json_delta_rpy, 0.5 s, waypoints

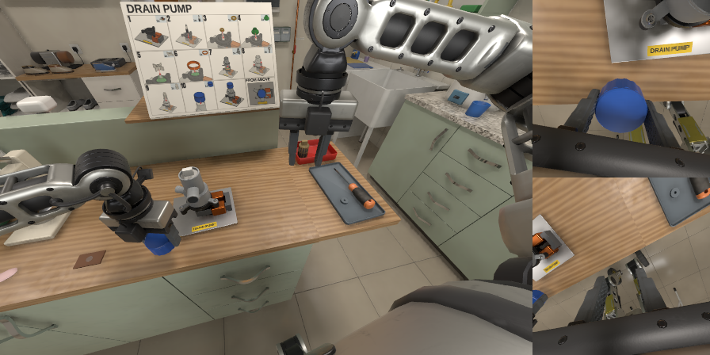R 353 -196 252, 0 0 -100, -41 -91 0, 40. L 386 133 78, 1 0 -100, -39 -92 0, 58. Base. Head -20 44. Camera 117 -28 468, 68 -25 -69, -34 -94 0

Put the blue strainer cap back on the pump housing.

{"right": {"position": {"x": -0.1, "y": 0.0, "z": 0.0}}, "left": {"position": {"x": -0.5, "y": 0.6, "z": 70.1}, "rotation": {"roll": 0.1, "pitch": 0.3, "yaw": 41.6}, "grip": 0.44}, "base": {"forward": -0.2, "left": 0.0, "turn_left": 0.0}, "head": {"pan": 0.1, "tilt": 0.0}}
